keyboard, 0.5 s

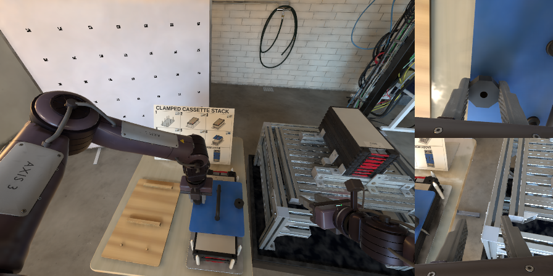R 315 506 278, -10 65 76, 99 0 13, 41. L -38 642 352, 0 100 0, 100 0 -9, 34. Base. Camera 723, 0 67 74, 100 0 0

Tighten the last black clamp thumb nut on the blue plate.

L> a1 w1 e60 x34
